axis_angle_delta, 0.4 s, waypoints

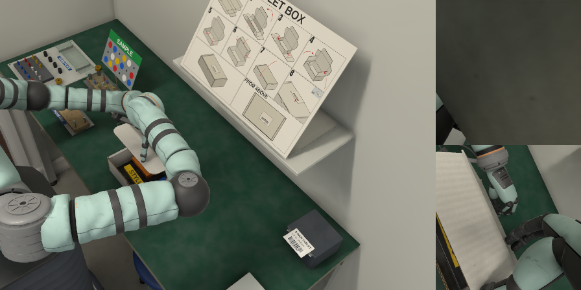R 437 -46 196, -34 -14 -93, 86 34 -37, 57, tips 13 6 105, 17 76 106, 4 75 105. L 547 23 44, 10 -41 -91, -23 88 -43, 0, tips 11 -33 103, 18 -40 105, 3 -40 104. Base. Camera 11 -763 1216, 45 47 -76, 77 -63 6

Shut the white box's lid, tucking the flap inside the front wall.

right position: -1.7 0.0 -2.1; rotation: 0.38 -0.93 0.00 9.9; gripper: 4.7; thumb: 0.0 0.5 0.0; index: 0.0 -0.5 0.0; middle: 0.0 -0.4 0.0
left position: 0.0 0.0 0.0; thumb: 0.1 -0.3 0.0; index: 0.0 -0.1 0.0; middle: 0.0 0.1 0.0
base: 0.0 0.0 0.0
